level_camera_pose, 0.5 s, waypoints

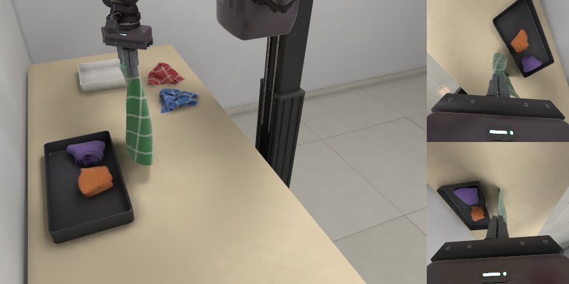R -297 520 1141, 11 91 -41, 94 3 33, 2. L -215 432 898, -2 100 -4, -96 0 27, 2. Base. Camera 803, 0 60 80, 100 0 0
R426630535511591459594503533002 L446608475498600496404500527002 B500500500

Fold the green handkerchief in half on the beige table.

R423627537509595471594502535003 L446615473498600506400499494003
